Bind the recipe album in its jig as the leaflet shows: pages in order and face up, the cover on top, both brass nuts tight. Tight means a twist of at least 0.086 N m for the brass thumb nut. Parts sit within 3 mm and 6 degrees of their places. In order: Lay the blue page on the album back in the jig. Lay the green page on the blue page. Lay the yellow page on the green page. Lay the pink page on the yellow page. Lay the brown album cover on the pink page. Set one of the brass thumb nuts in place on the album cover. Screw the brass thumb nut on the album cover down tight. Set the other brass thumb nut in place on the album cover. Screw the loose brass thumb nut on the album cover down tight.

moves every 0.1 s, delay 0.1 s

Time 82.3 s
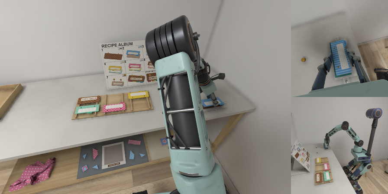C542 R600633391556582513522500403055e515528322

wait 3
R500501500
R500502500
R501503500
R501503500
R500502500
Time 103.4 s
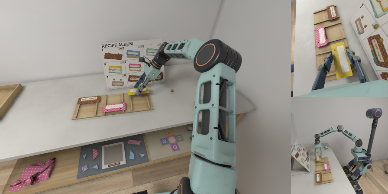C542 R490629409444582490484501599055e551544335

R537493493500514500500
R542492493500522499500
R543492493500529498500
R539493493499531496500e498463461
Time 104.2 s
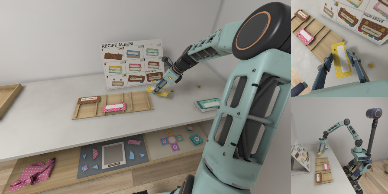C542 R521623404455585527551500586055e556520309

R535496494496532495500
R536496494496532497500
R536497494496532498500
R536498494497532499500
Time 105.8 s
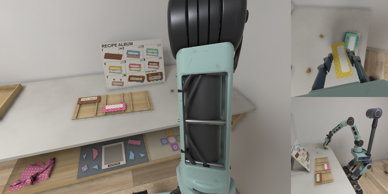C542 R585624392544584533560500420055e520515305

R542511492501527498500
R538511492500518499500
R530509493500509500500
R521506495
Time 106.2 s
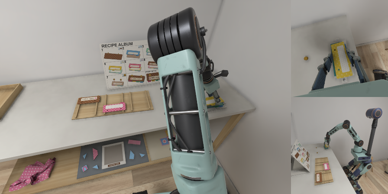C542 R600628389555582515527500404055e517525319

R513504497
R505502499
hold
hold
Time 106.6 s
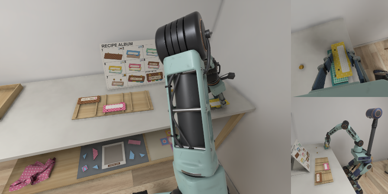C542 R608630387556582513522500403055e521527321

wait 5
R496500502
R492501505
R489502508499501499500
R488502508
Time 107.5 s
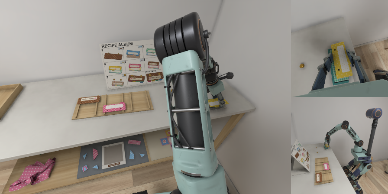C542 R606631388556582513523500403055e519527322

R490504506
R495505503
R498505502
R499505501
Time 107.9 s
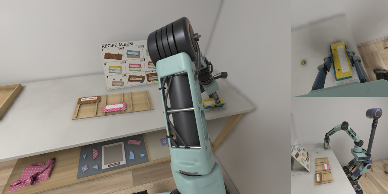C542 R603632391557582511522499402055e516529323

R499505501
hold
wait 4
R499501501
R499498501
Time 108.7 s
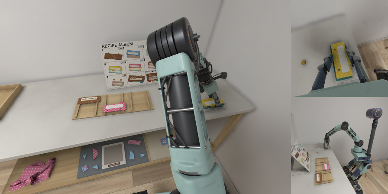C542 R603632391557581512521499402055e516529324

R499497500
R500497500
hold
R500501500
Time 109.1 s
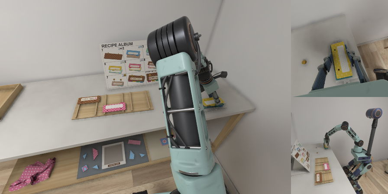C542 R602631391556582512522499402055e516529323

R500502500
R500503500
R500504500
R500505500
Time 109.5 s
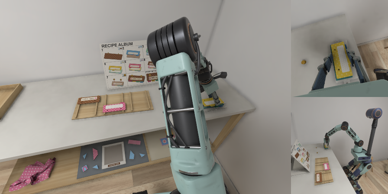C542 R602632391557582512522499402055e516529323

hold
hold
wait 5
R499501500
R499502500500499500500
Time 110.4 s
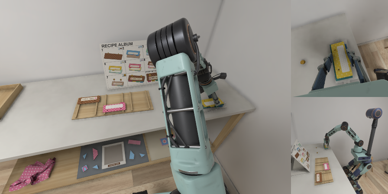C542 R602633391556582512522499402055e516530324

R500502500
R500502500
R500502500
hold
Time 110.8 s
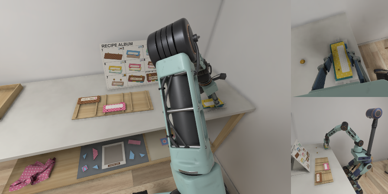C542 R602634391556582512523499403055e516530324

hold
hold
R500502500
R500503500500500500510
R500502500500500500509
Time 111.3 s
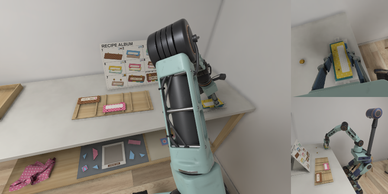C542 R602635391556582512523499403055e516530324

hold
hold
R500499500
R500493500
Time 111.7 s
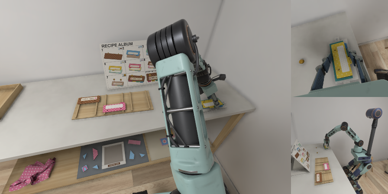C542 R602635391556582512523499403064e516531324

R498486500
R488476500500498500500
R475470502500494500500
R459474502500485500500
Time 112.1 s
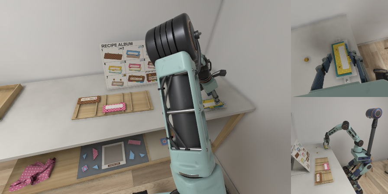C542 R598627391556582514525499403064e515527321

R448482503499476500500
R444488503499470501500
R448491503499467502503
R451493503499466502500
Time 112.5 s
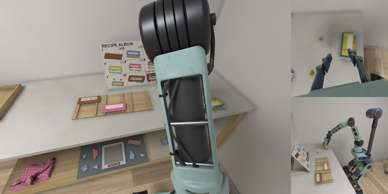C542 R576620393546582533559499419064e513516304

R453493502498466502500
R453494502497466502500
R454494501497466502500
R453494501498466502500
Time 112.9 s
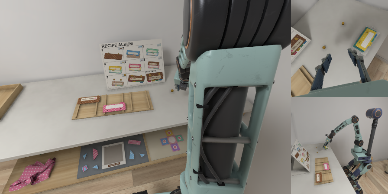C542 R555617393523585548591498459067e523508290

R453495500498466502500
R453496499498466501500
R453497499499466501500
R453499499500466501500
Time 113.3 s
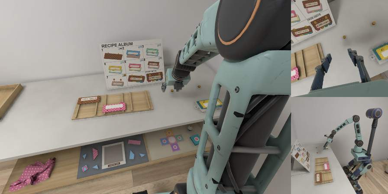C542 R535615393497586550600498510067e532506285

R453500498500466501500
R453501497500466502500
R452502496501465503500
R453504495502465503500
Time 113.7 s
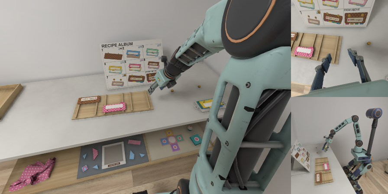C542 R514615392471586542582499558067e536506288

R454505495502466503500
R454507493501466503500
R454508492501466503500
R454508491501466503500
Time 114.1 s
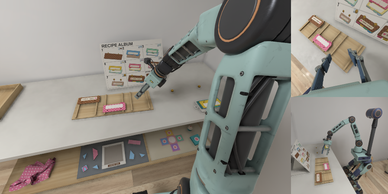C542 R494618389451584523542500591067e539511298

R453509491500467503500
R452511491500470502500
R451513491500475501500
R457512492500484501500
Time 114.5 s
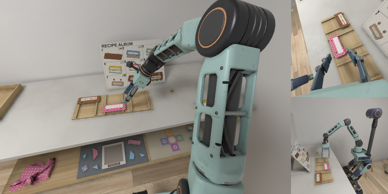C542 R473622385443582497495500600067e539519313

R466511494500492501500
R478508496e488505506
R487505498
R495502499
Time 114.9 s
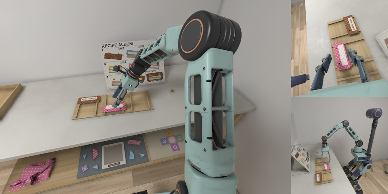C542 R460627382443582490483501599067e533525321

R499501500
hold
hold
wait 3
R498505500
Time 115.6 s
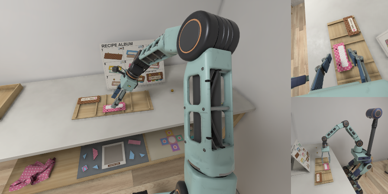C542 R459627382443582491484500599067e532525321

R495510499
R493514499
R493516499
R496515500500500499500
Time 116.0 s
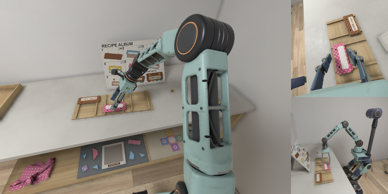C542 R457631382443582490484500599067e532527323

R498513500
R500508500
R500505499
R500502500
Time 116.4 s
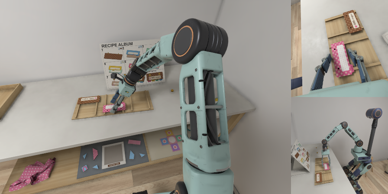C542 R456637382444582490484501599067e531529325

hold
R500500500500500500484
R500500500
hold
